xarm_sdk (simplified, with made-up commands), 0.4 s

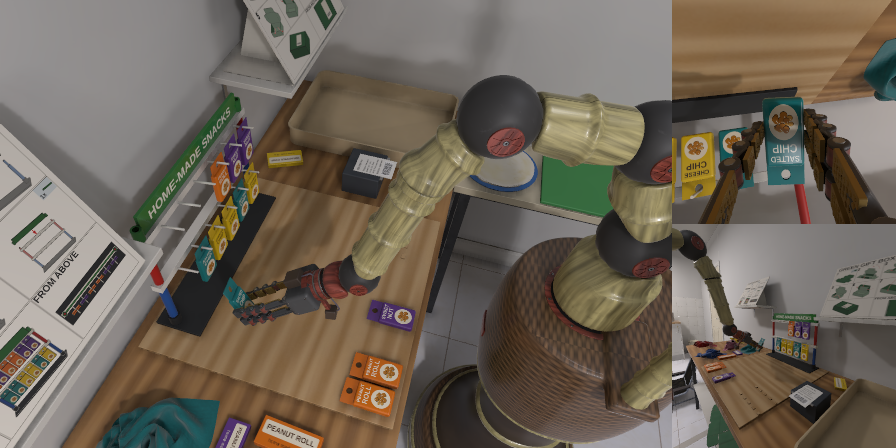R 717 159 899, 82 17 -55, -11 98 13, 46. Base. Camera 401 651 1832, 16 -63 -76, -96 -28 2
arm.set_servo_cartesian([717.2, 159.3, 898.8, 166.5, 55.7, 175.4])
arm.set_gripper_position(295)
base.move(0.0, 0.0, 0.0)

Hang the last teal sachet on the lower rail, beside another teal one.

arm.set_servo_cartesian([778.5, 151.8, 908.0, 163.6, 76.8, 164.2])
arm.set_gripper_position(288)
base.move(-0.1, 0.0, 0.0)
